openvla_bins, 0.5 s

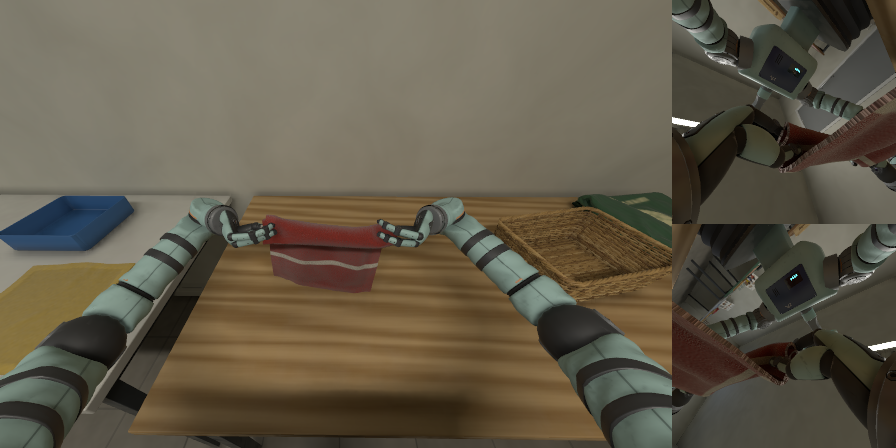R 86 7 432, -98 -17 -10, 1 46 -89, 0, tips 26 47 101, 17 60 105, 4 34 103. L -124 8 431, 98 -17 -9, 0 -46 89, 2, tips 20 -32 104, 18 -48 106, 6 -45 104. Base. Head 0 30. Camera 543, 0 -77 -64

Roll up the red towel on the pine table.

130 131 128 198 130 126 0 128 128 128 128 128 128 128 128 128 129 131 129 199 126 131 0 128 128 128 128 128 128 128 128 128 128 128 128 128 128
